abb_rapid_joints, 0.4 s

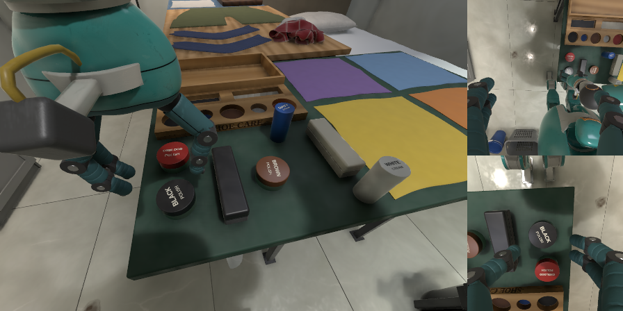R joints 94 26 -88 108 85 -75 10, 323 40 880, 0 1 -100, -1 100 1, 64, tips 0 -41 146, 12 40 147, -12 40 147. L joints 114 63 -60 92 -63 116 -26, 399 182 1254, 0 0 -100, 0 -100 0, 126, tips 0 75 145, 12 -74 147, -12 -74 147. Torso joints 486. Base. Head -12 48. Camera 185 -16 1041, 65 -14 -74, -21 -98 0
T_ROB_R: MoveAbsJ [94.2,26.1,-87.7,107.6,84.9,-75.5,10.4], vmax, fine, tool0;
T_ROB_R: g_MoveTo 63.6;
T_ROB_R: Set_thumb [0.0,-40.9,145.5];
T_ROB_R: Set_index [11.5,39.8,146.8];
T_ROB_R: Set_middle [-11.5,39.8,146.8];
T_ROB_L: MoveAbsJ [113.6,63.0,-60.0,92.1,-62.6,115.7,-26.4], vmax, fine, tool0;
T_ROB_L: g_MoveTo 126.1;
T_ROB_L: Set_thumb [0.0,75.1,145.4];
T_ROB_L: Set_index [11.5,-74.1,146.5];
T_ROB_L: Set_middle [-11.5,-74.1,146.5];
Set_torso [486.4];
Set_base [0.0,0.0,0.0];
Set_head [-12.0,48.1];

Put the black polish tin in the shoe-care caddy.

T_ROB_R: MoveAbsJ [92.3,25.1,-90.5,106.0,82.4,-73.1,10.1], vmax, fine, tool0;
T_ROB_R: g_MoveTo 64.2;
T_ROB_R: Set_thumb [0.0,-40.8,145.7];
T_ROB_R: Set_index [11.5,40.2,147.1];
T_ROB_R: Set_middle [-11.5,40.2,147.1];
T_ROB_L: MoveAbsJ [113.5,62.9,-60.0,92.1,-62.6,115.6,-26.4], vmax, fine, tool0;
